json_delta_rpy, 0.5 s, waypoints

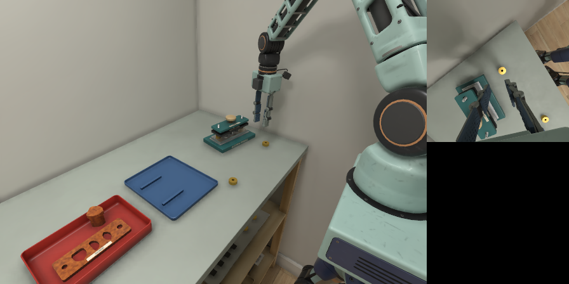R 450 -311 118, 0 0 -100, -93 37 0, 40. Base. Camera 98 471 514, 51 -68 -52, -80 -61 1

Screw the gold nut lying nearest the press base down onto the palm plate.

{"arm": {"position": {"x": -27.1, "y": -10.6, "z": -70.0}, "rotation": {"roll": 0.3, "pitch": 0.1, "yaw": -2.4}, "grip": 0.30}, "base": {"forward": -0.2, "left": 0.2, "turn_left": 0.0}}
